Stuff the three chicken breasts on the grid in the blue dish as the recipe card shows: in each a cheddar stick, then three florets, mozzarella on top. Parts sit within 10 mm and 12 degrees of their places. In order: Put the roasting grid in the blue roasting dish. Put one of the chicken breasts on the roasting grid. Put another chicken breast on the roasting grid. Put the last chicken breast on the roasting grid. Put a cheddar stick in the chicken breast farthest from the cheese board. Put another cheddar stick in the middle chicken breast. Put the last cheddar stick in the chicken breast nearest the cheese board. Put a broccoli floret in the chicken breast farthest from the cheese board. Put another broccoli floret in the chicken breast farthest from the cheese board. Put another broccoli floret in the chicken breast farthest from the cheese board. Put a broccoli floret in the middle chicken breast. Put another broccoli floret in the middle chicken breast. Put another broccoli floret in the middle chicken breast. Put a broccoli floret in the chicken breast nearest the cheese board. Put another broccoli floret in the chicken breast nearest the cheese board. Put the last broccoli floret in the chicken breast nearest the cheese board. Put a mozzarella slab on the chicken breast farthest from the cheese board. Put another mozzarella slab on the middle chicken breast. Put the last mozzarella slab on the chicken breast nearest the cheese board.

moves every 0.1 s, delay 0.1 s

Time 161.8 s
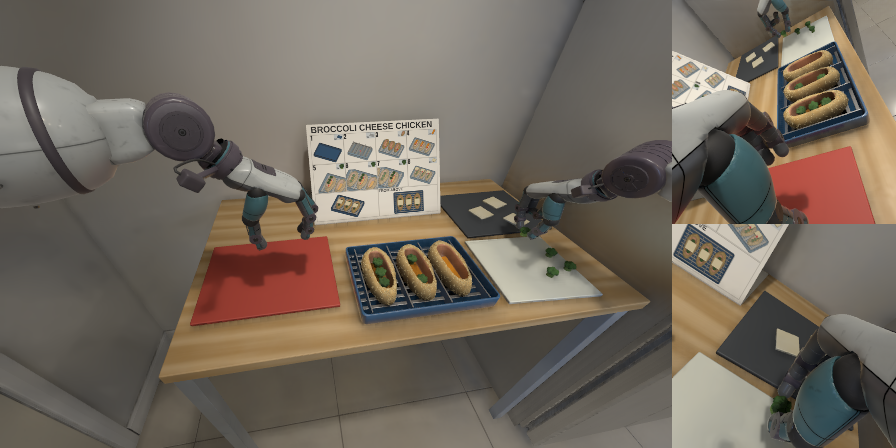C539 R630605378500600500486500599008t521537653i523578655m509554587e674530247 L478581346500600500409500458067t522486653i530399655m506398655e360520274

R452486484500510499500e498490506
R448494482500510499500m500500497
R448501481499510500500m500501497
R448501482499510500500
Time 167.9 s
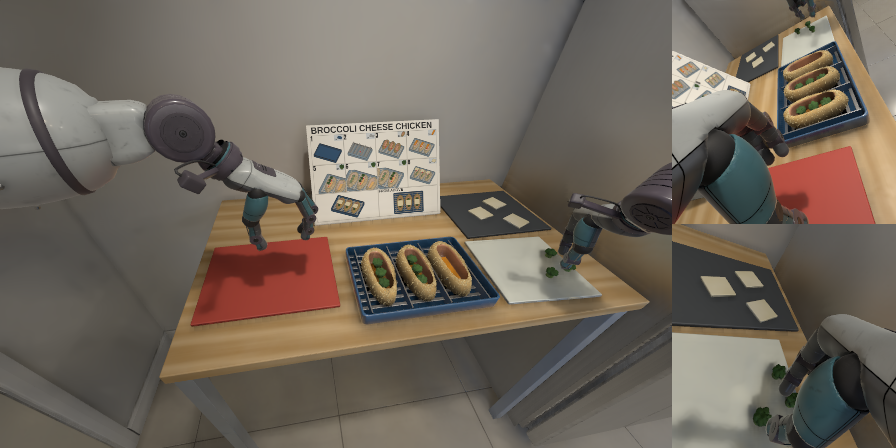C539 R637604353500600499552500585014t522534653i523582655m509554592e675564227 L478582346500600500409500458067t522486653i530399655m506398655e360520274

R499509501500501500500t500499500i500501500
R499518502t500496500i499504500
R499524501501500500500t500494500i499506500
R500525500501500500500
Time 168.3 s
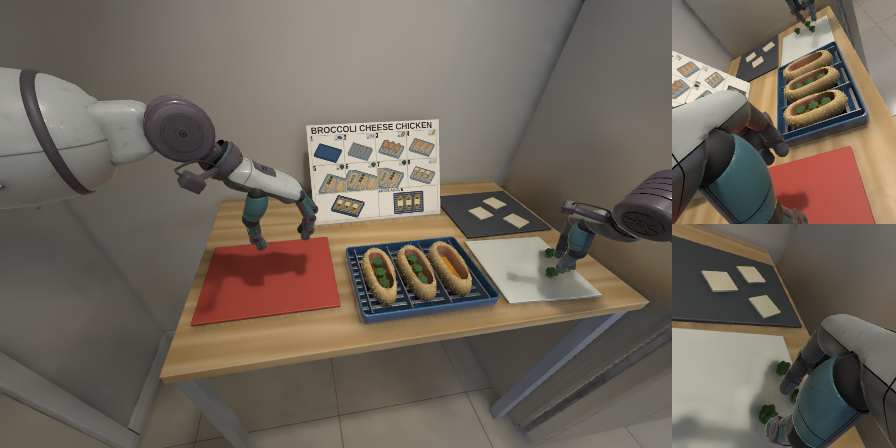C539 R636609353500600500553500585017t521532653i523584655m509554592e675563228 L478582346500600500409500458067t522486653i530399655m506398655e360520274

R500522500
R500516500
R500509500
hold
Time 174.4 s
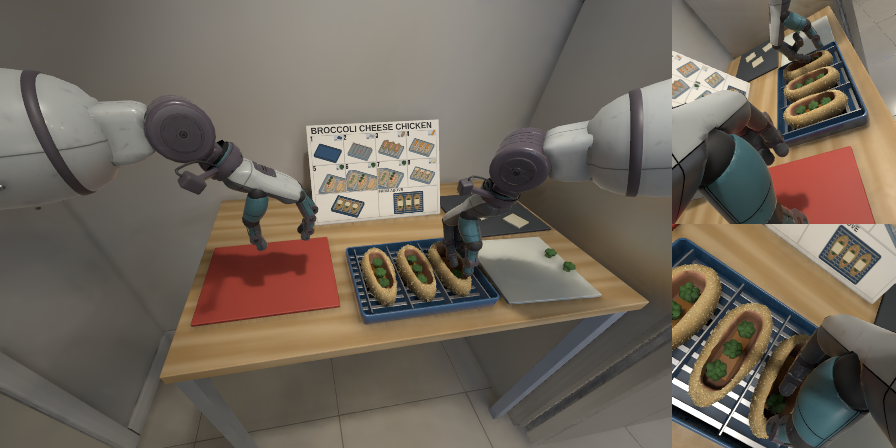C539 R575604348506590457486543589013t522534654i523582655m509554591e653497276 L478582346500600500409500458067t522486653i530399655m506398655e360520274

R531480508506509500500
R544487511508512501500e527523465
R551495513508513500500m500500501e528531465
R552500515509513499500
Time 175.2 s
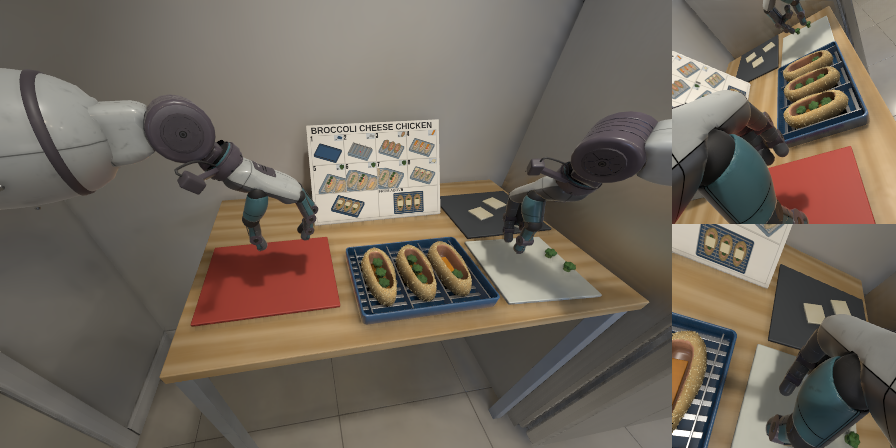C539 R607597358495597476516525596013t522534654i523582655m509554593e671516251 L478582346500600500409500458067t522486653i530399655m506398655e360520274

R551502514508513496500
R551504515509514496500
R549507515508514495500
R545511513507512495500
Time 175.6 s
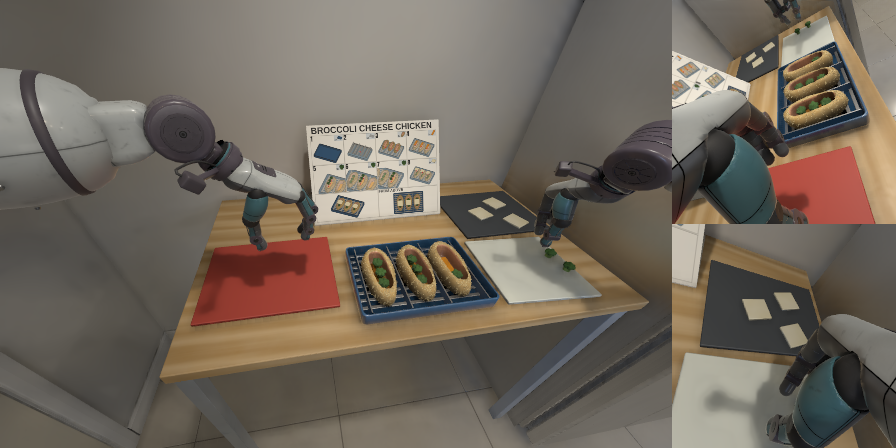C539 R631598365495599491537511592013t522534654i523582655m509554593e675535242 L478582346500600500409500458067t522486653i530399655m506398655e360520274

R538512511507510495500
R528513508505508496500
R519510506504506497500
R510506503
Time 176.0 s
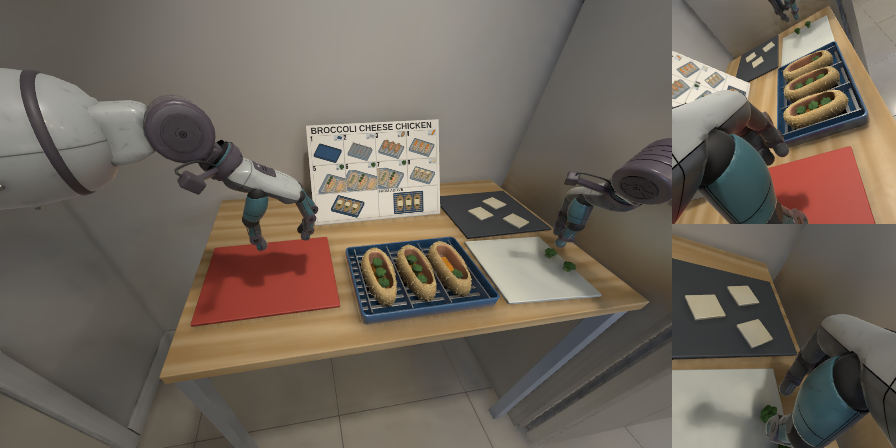C539 R644603369499600498549502587013t522534654i523582655m509554593e675546239 L478582346500600500409500458067t522486653i530399655m506398655e360520274

R503502501501501498500
hold
hold
R500509500500501500500t500499499i500501500
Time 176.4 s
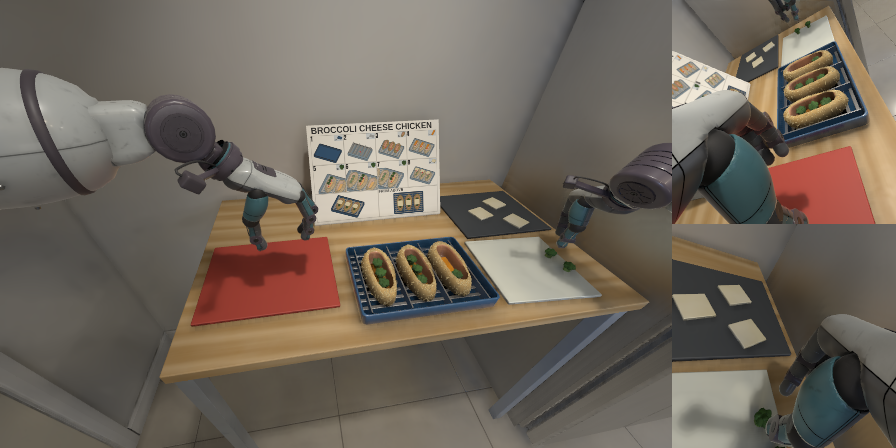C539 R647604370501600500552500586013t522534654i523582655m509554593e676547239 L478582346500600500409500458067t522486653i530399655m506398655e360520274

R501518500t500495499i500505500
R501525500t500494500i499506500
R500525501500500501500
R500521500
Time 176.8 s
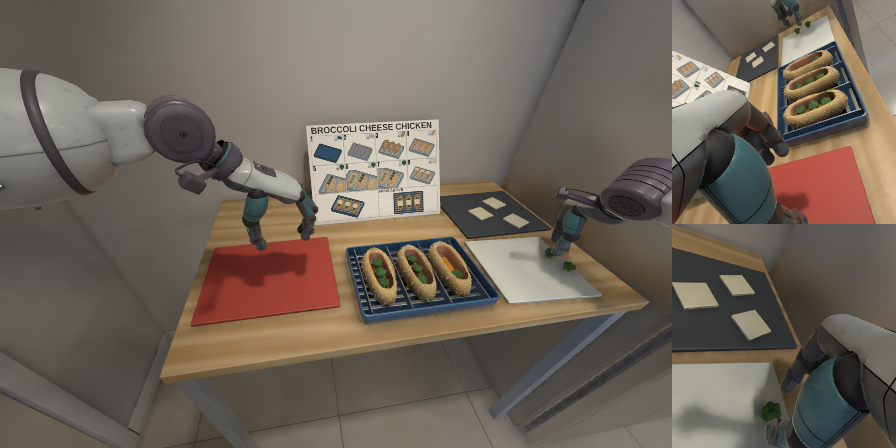C539 R647612370501600500552500585020t522529653i523587655m509554593e676545240 L478582346500600500409500458067t522486653i530399655m506398655e360520274

R500515500
R500508500
hold
R500501500
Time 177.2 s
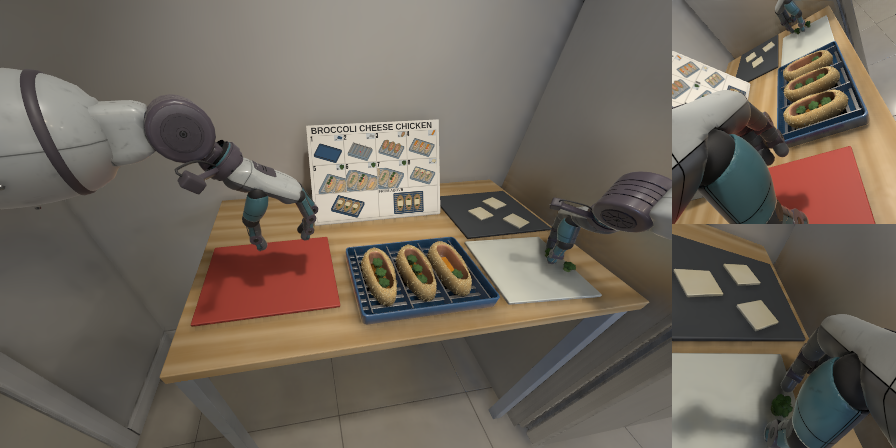C539 R647617370500600500552500585022t522528653i522588655m509554593e675539241 L478582346500600500409500458067t522486653i530399655m506398655e360520274

hold
Rt500504500i500499500
Rt500507500i501495500
R500499500501500500500t500507500
Rt500506500i501495500
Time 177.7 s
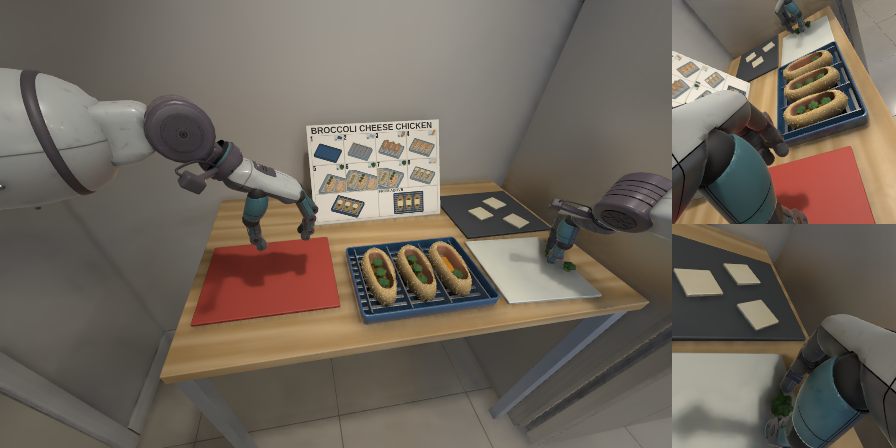C539 R647617370500600500552500585016t522533654i523586655m509554593e675540241 L478582346500600500409500458067t522486653i530399655m506398655e360520274

Rt500505500i500496500
Rt500504500i500496500
R500499500t500505500i500495500
Rt500502499i500498499m500500499
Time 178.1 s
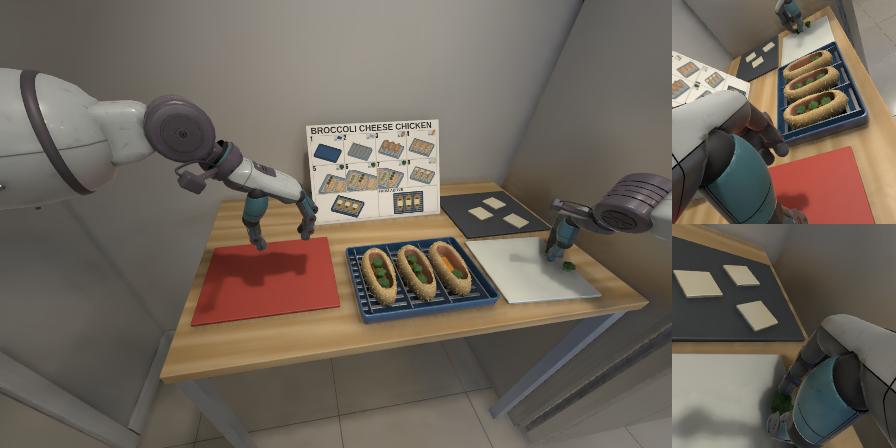C539 R647617370500600501552500585010t522537654i523582655m509554593e675542241 L478582346500600500409500458067t522486653i530399655m506398655e360520274

Rt501506498i501495498m500500497
Rm500499496
R500498500t501507498i501494499m500500496
R500492500m500500496
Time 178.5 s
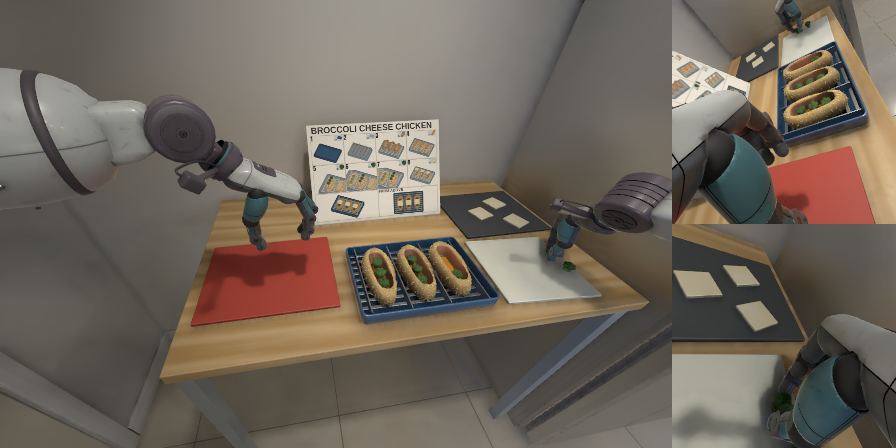C539 R647617370500600501552500585008t522538653i523581654m509554590e676543240 L478582346500600500409500458067t522486653i530399655m506398655e360520274

R500484500t500506499m500500496
R499475499m500500496e501506496
R496467499500499500500e500501499
R482467497499494500500m500500496e500500500
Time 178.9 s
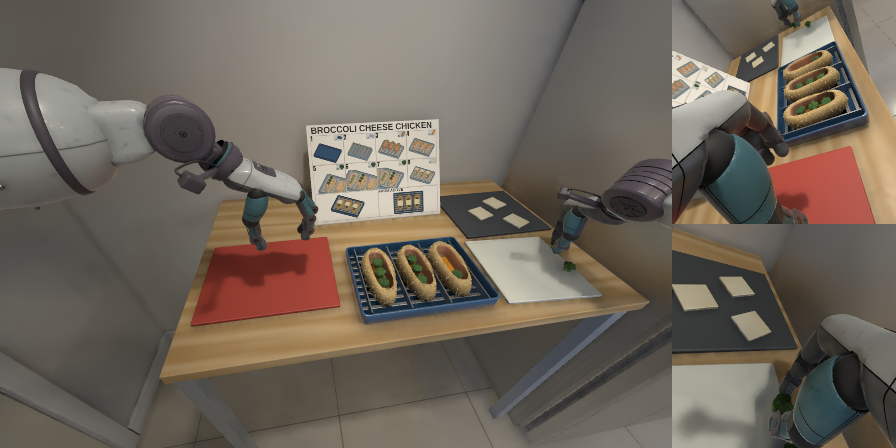C539 R647609370500600501552499585008t521539653i523581655m509554585e676547239 L478582346500600500409500458067t522486653i530399655m506398655e360520274

R467471495499489500500
R457482493500487500500
R452492492500487500500t502506499m500501499
R449499492500487500500
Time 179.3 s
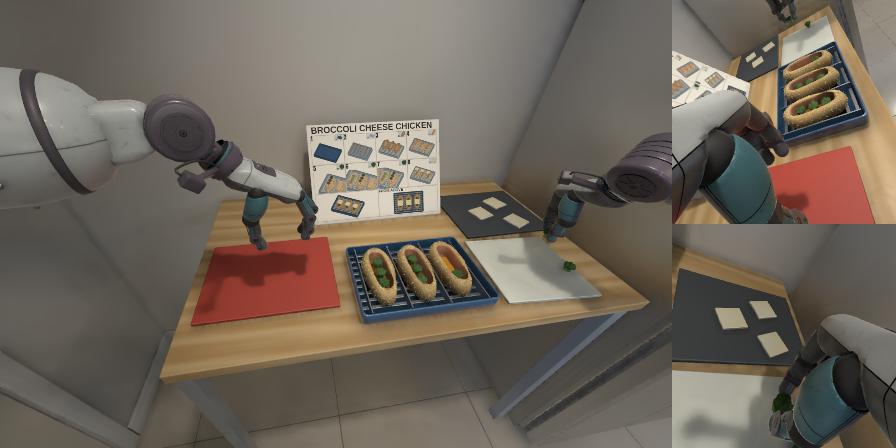C539 R633599368500600501539499592008t521539653i523581655m509554582e676546239 L478582346500600500409500458067t522486653i530399655m506398655e360520274

R449500492500487500500
R449501492499487501500
R449501492499486501500
R448501492500486501500e490463520
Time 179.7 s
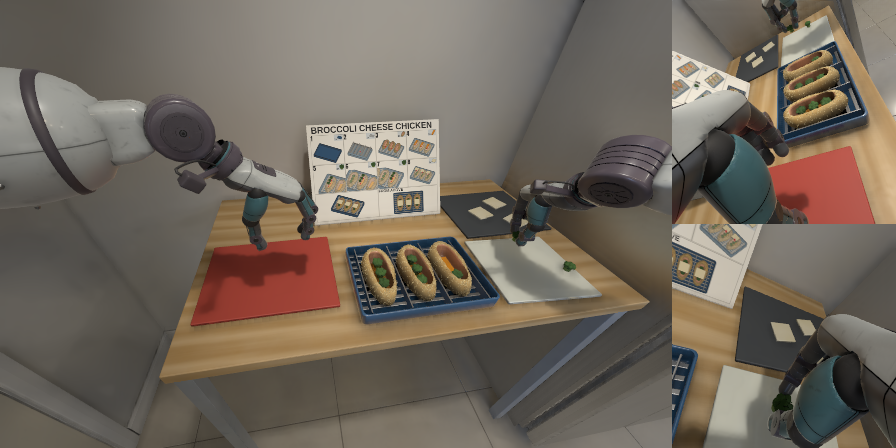C539 R611598364501600500521499598008t521539653i523581655m509555581e674531244 L478582346500600500409500458067t522486653i530399655m506398655e360520274

R448501492500487501500
R449501492500487501500
R450501492500487501500
R454502492500488501500
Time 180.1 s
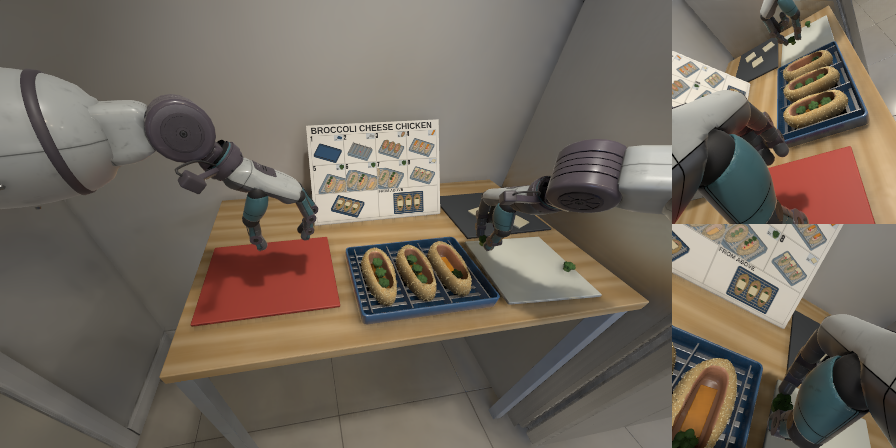C539 R593599361501600501504499600008t521539653i523581655m509555581e669514254 L478582346500600500409500458067t522486653i530399655m506398655e360520274

R460501494500489502500
R470501495499492502500
R479500497500495501500
R489501498500497501500
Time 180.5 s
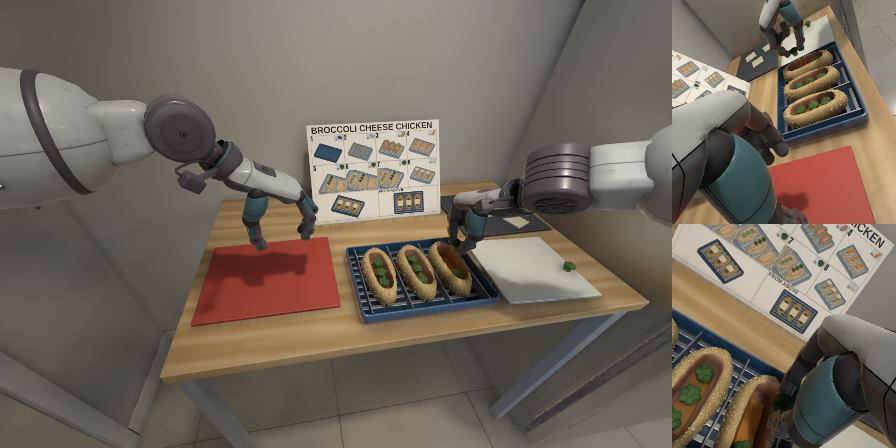C539 R575599358500600500488500599008t521539653i523581655m509555581e663505263 L478582346500600500409500458067t522486653i530399655m506398655e360520274

R496501499
hold
hold
R501507500
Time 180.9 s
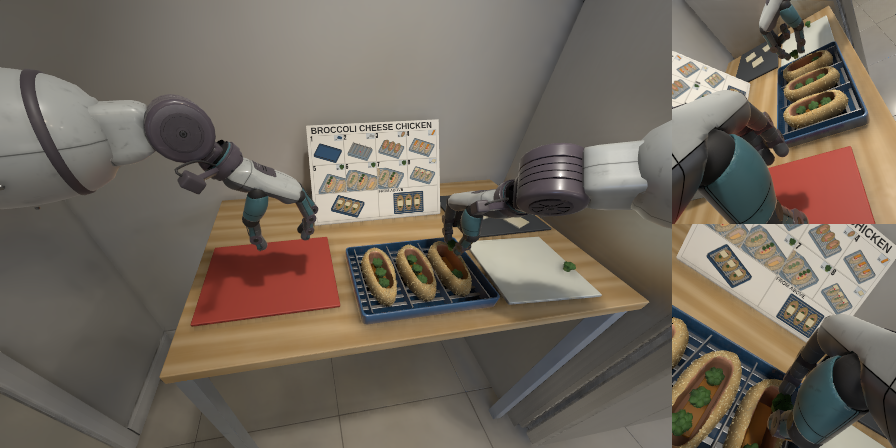C539 R573599358500600500486500599008t521539653i523581655m509555581e662504264 L478582346500600500409500458067t522486653i530399655m506398655e360520274

R501516499500499500500
R500522499
R500522500500499500500
R500518500
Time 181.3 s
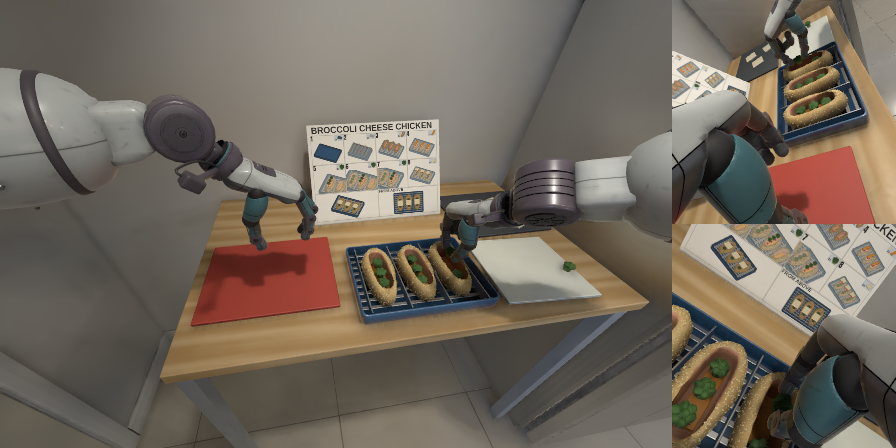C539 R573606358500600500485500599008t521539653i523581655m509555581e662505266 L478582346500600500409500458067t522486653i530399655m506398655e360520274

R500513500
R500507500
hold
hold
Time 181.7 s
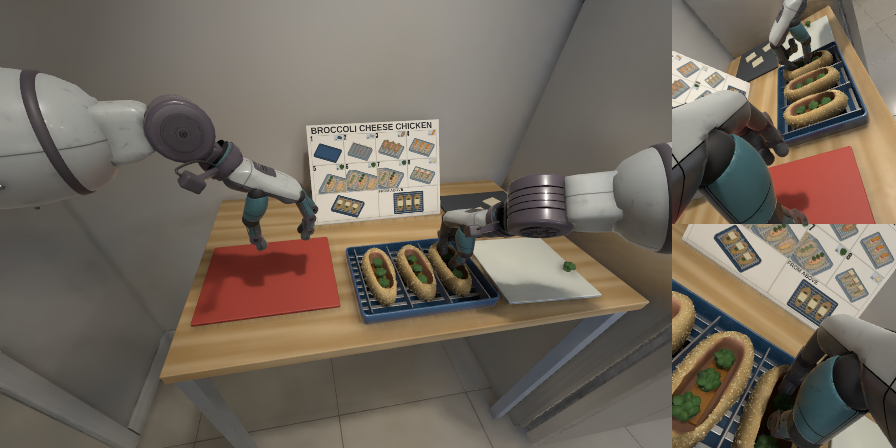C539 R573611358500600500484500599008t521539653i523581655m509555581e661507268 L478582346500600500409500458067t522486653i530399655m506398655e360520274

R501499498504500500500t501504499i500496499
R501499497508500501500t500501500i500499500
R501498497510500502500t500499500i500501500
R501498498512500502500
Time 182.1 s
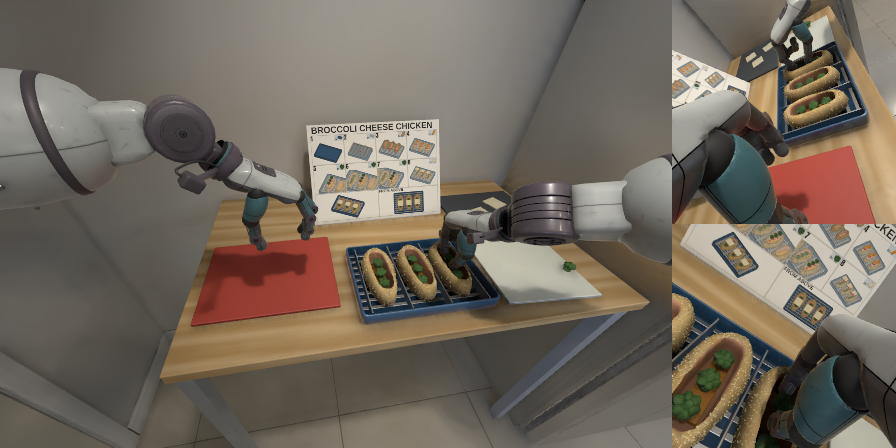C539 R573610357499600507484492598009t521538654i523581655m509555581e664511265 L478582346500600500409500458067t522486653i530399655m506398655e360520274

R500498499515500502500t500499500i500501500
R500498501517500503500t500499500i500501500
R500498503517500503500t501498500i500502500
R500498504516500503500
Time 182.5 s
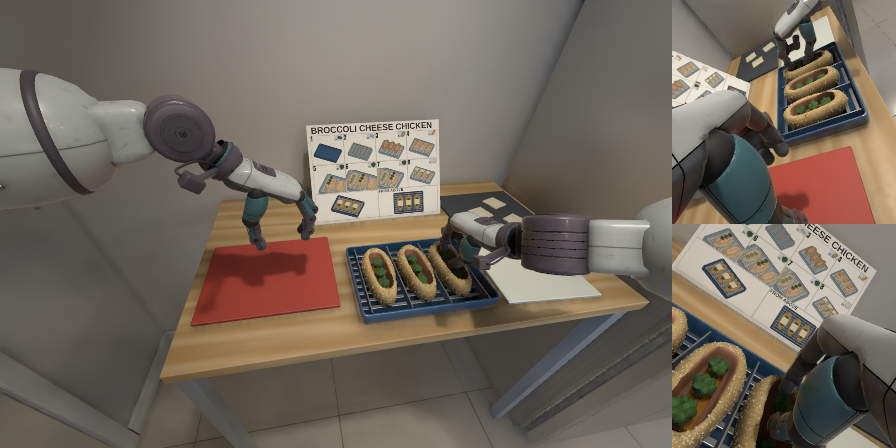C539 R573609358496597526485474595011t521537654i523583655m509555581e670523258 L478582346500600500409500458067t522486653i530399655m506398655e360520274

R499499505512500502500t500497500m500500503
R499499506508500501500m500499507
R499498504504500501500i500499500m500499509
R500494500i500498500
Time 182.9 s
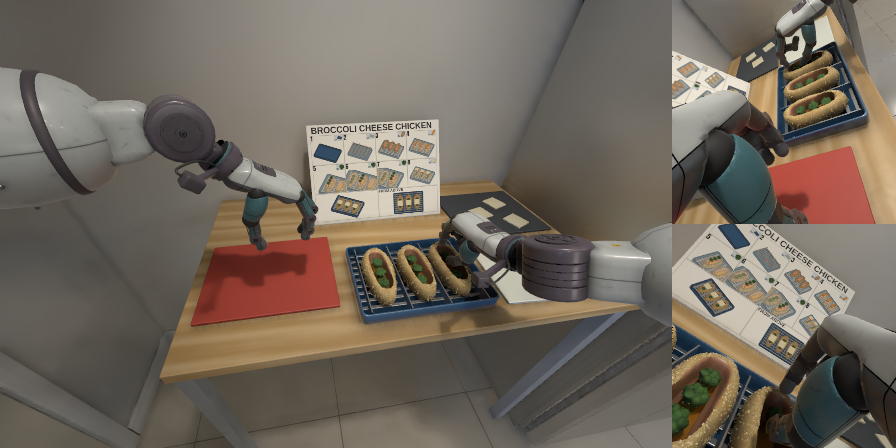C539 R573608361493591542486457589015t522534654i523584655m509554584e671530255 L478582346500600500409500458067t522486653i530399655m506398655e360520274

R501485498
R504478499500502500500m500501503
R516476500497508500500
R530481500494514499500
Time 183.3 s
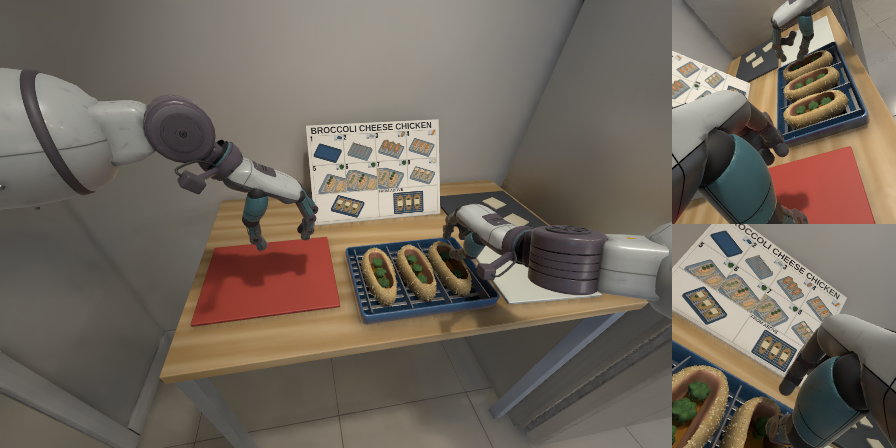C539 R574601361494590543488457589014t521534654i523582655m509554592e672531252 L478582346500600500409500458067t522486653i530399655m506398655e360520274

R540489499493517499500
R544495499493519500500
R545499499492519501500
R545500499492519501500
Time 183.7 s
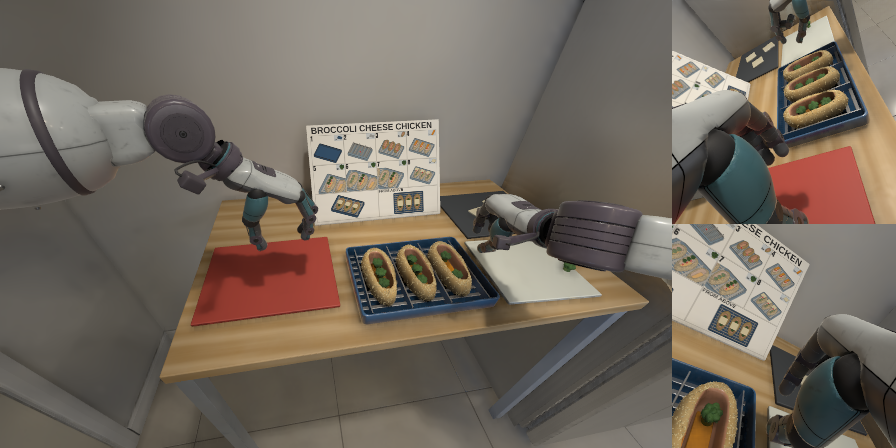C539 R589597360502594535508465593014t521534654i523582655m509555593e675537244 L478582346500600500409500458067t522486653i530399655m506398655e360520274

R545501500492519500500
R545501500493519501500
R545501500493519502500
R546501499493519502500
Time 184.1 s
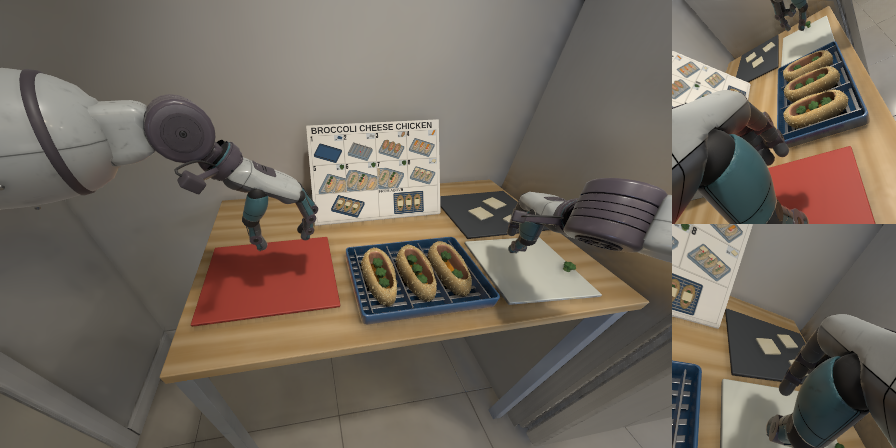C539 R610597359508597522537477590014t521534654i523582655m509555593e676543239 L478582346500600500409500458067t522486653i530399655m506398655e360520274

R547501500493519502500
R546501500493519503500
R546503500493519504500
R546505499494519504500
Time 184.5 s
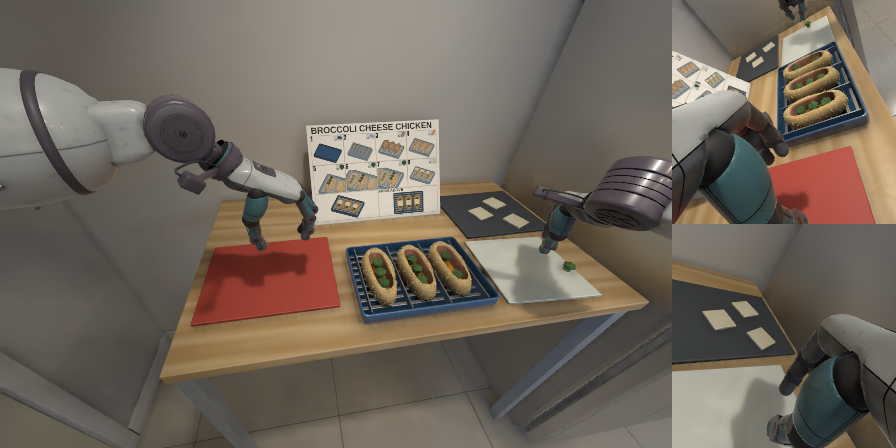C539 R629598359507599510561488579014t521534654i523582655m509555593e676547237 L478582346500600500409500458067t522486653i530399655m506398655e360520274

R545509499494518503500
R542511499495517503500e500494503
R533512500496514503500
R523511500497511502500
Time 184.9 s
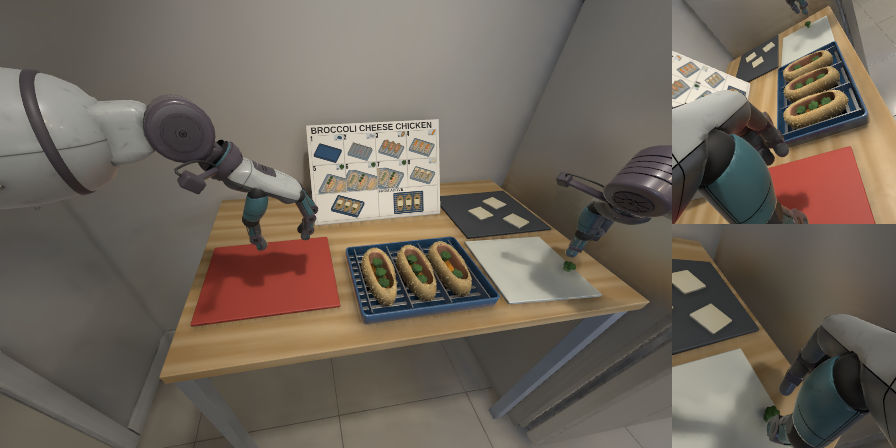C539 R647602358502600502579498561014t521534654i523582655m509555593e676547236 L478582346500600500409500458067t522486653i530399655m506398655e360520274

R512506501499506501500
hold
hold
hold
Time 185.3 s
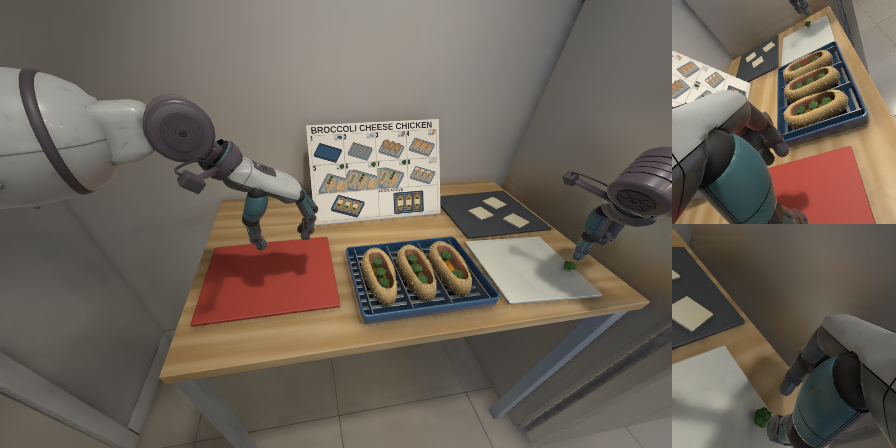C539 R651604358500600500583500556014t521534654i523582655m509555593e676546236 L478582346500600500409500458067t522486653i530399655m506398655e360520274

R500509500t500497500i499503500
R500517500t500494500i499506500
R500524500
R500525500500500499500
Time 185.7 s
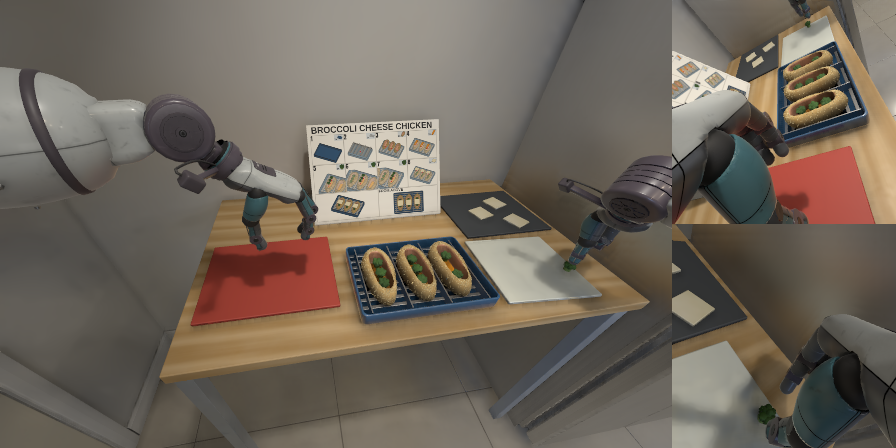C539 R651608358500600500583500556020t521530654i522586655m509555593e676546237 L478582346500600500409500458067t522486653i530399655m506398655e360520274

R500522500
R500515500
R500508500
hold
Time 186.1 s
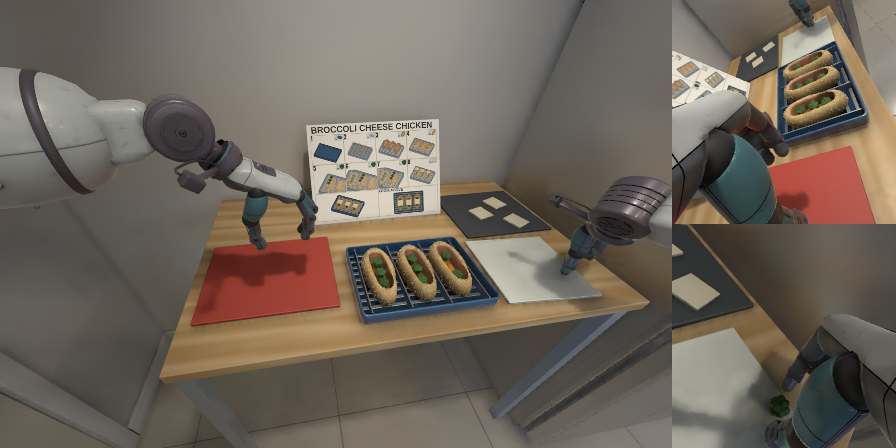C539 R651617358501600500583499556023t521528654i522588655m509555593e676544238 L478582346500600500409500458067t522486653i530399655m506398655e360520274

hold
hold
R500500500500500501500t500507500i500496500
R499499500t500508500i500494500
Rt500508500
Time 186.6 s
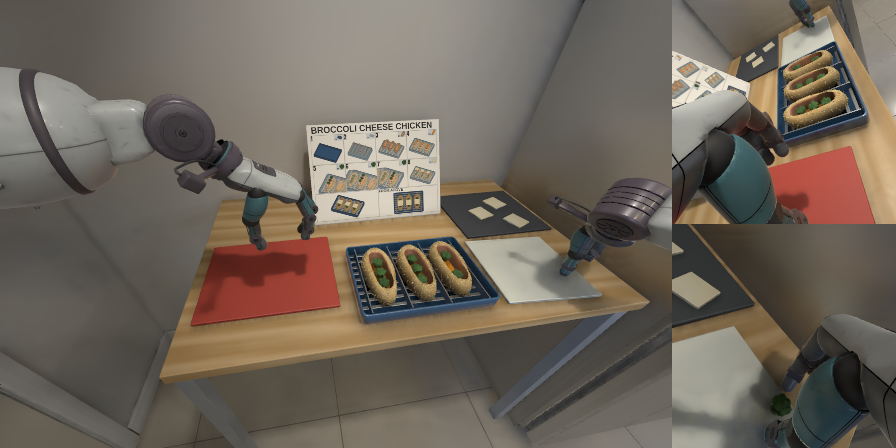C539 R651617358501600500583499556023t521528654i522588655m509555593e676544238 L478582346500600500409500458067t522486653i530399655m506398655e360520274

Rt500506500i501494500
Rt500505500i501494500
Rt500505500i501494500
R500499500t500503499i500498499
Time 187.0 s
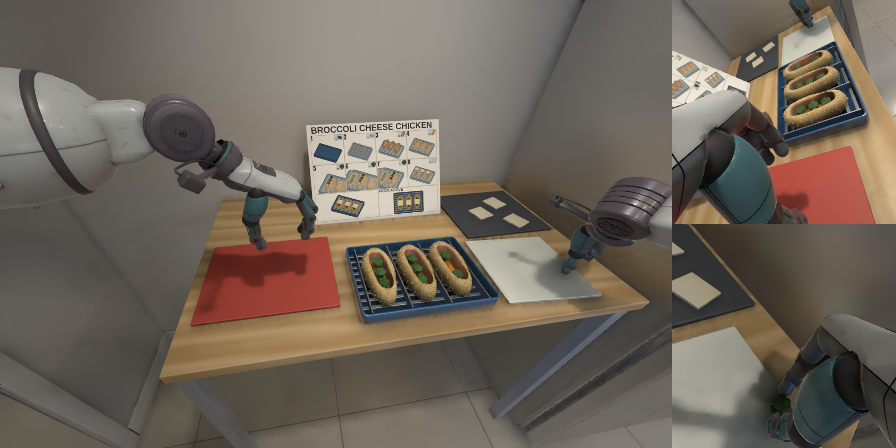C539 R651617358500600500583500556010t521537654i523581655m509555593e676544238 L478582346500600500409500458067t522486653i530399655m506398655e360520274

Rt500506498i500495498m500500497
Ri501494498m500499496
R500499500t500507498i501493499
R500492500m500500496
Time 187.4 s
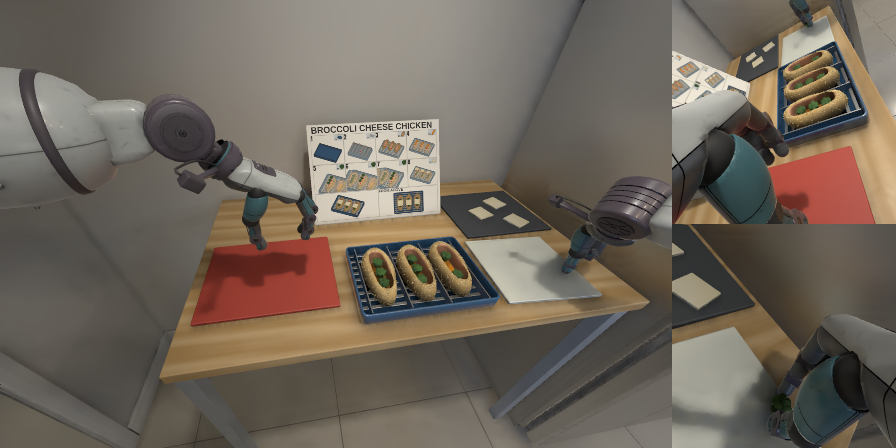C539 R651616358500600500583500556008t521539653i523580655m509555590e676544238 L478582346500600500409500458067t522486653i530399655m506398655e360520274

R500484500m500500496
R499473500500499500500i501493498m500500496
R495466499500498500500m500500496
R481467498500495500500
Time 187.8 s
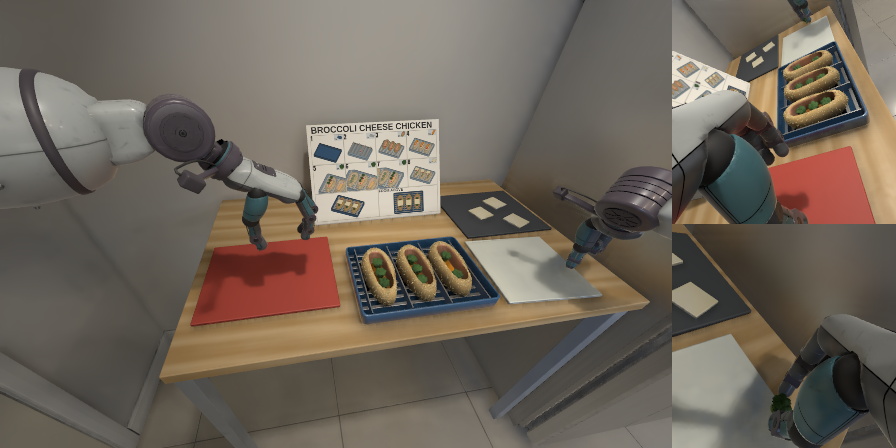C539 R651610358500600500583500556007t521539653i523580655m509554586e676546237 L478582346500600500409500458067t522486653i530399655m506398655e360520274

R465472498500492500500m500500497
R454483499500490500500t501506499m500501497
R450493498500489500500
R448499498499489500500
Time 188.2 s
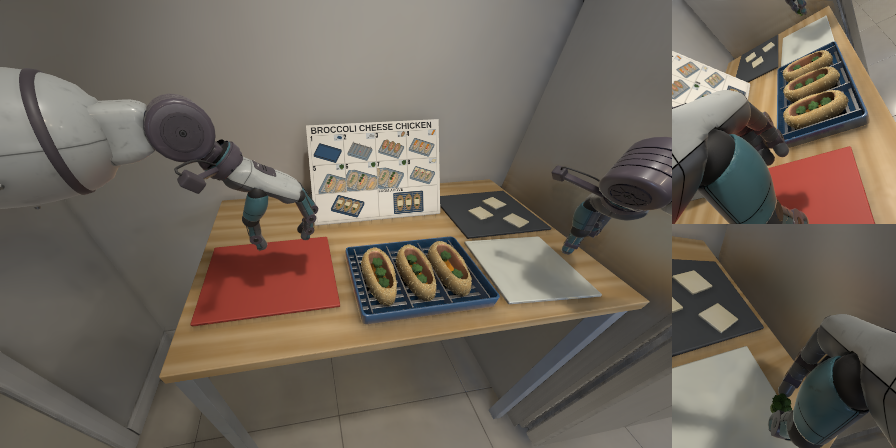C539 R638598357500600501577499564008t521539653i523579655m509555582e676543239 L478582346500600500409500458067t522486653i530399655m506398655e360520274

R448501498499489501500
R447501498500489501500
R447502497500489501500e492472523
R447501497500489501500
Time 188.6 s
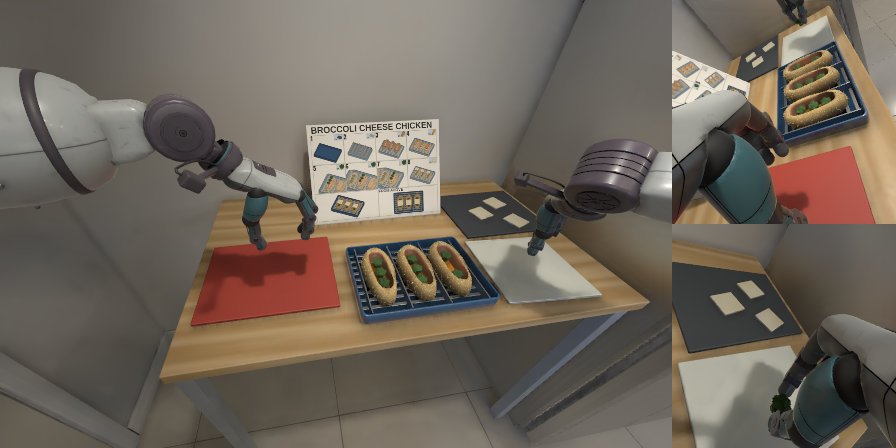C539 R616599356500600500565499576008t522538654i523579655m509555580e673530248 L478582346500600500409500458067t522486653i530399655m506398655e360520274

R447502497499489501500
R447501498500489501500
R448501498500489501500
R453501498500490501500
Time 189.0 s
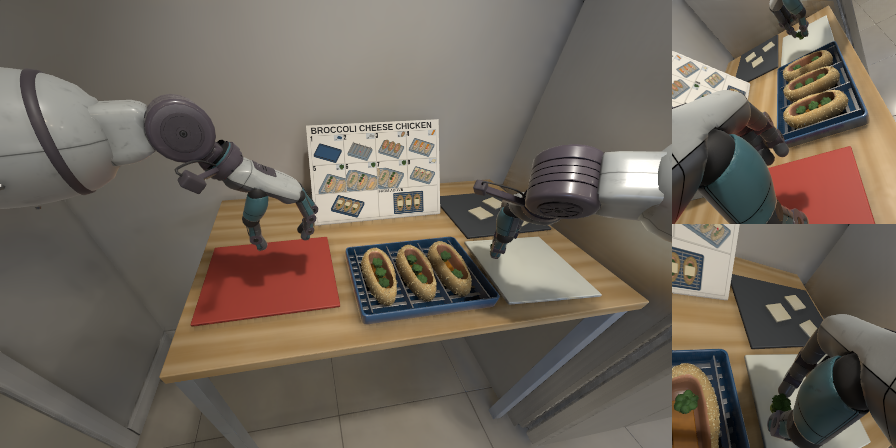C539 R594599355500600500553500585008t522538654i523579655m509555580e667516261 L478582346500600500409500458067t522486653i530399655m506398655e360520274

R459501498500491501500e483482525
R469501498500493501500e485489520
R478501499500496501500e490493514
R489500500500498501500
